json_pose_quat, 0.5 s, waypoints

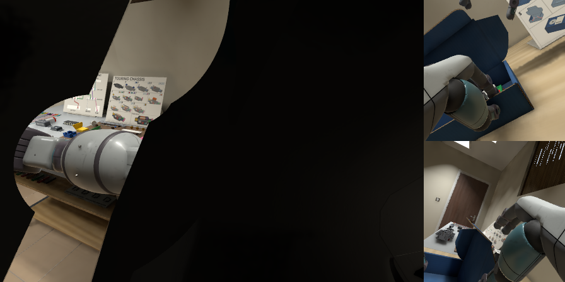R 740 -147 1074, -9 76 -65, 20 65 73, 105, tips 22 -4 153, 30 122 155, 6 120 154. L 579 -55 905, 39 3 -92, -92 -8 -39, 0, tips 21 -56 149, 32 -71 154, 5 -73 154. Base. Camera 116 -264 1279, 82 38 -43, 40 -92 -4
{"right": {"position": [0.740, -0.147, 1.074], "rotation": [0.084, -0.073, -0.905, -0.411], "gripper": 0.105, "thumb": [0.022, -0.004, 0.153], "index": [0.030, 0.122, 0.155], "middle": [0.006, 0.120, 0.154]}, "left": {"position": [0.579, -0.055, 0.905], "rotation": [0.146, -0.722, 0.662, -0.136], "gripper": 0.000, "thumb": [0.021, -0.056, 0.149], "index": [0.032, -0.071, 0.154], "middle": [0.005, -0.073, 0.154]}, "base": [0.000, 0.000, 0.000]}

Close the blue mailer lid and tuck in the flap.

{"right": {"position": [0.776, -0.149, 1.057], "rotation": [-0.039, -0.113, -0.912, -0.392], "gripper": 0.104, "thumb": [0.022, -0.005, 0.153], "index": [0.030, 0.120, 0.155], "middle": [0.006, 0.120, 0.155]}, "left": {"position": [0.581, -0.054, 0.893], "rotation": [0.144, -0.722, 0.664, -0.130], "thumb": [0.025, -0.075, 0.140], "index": [0.029, -0.051, 0.145], "middle": [0.006, -0.063, 0.150]}}
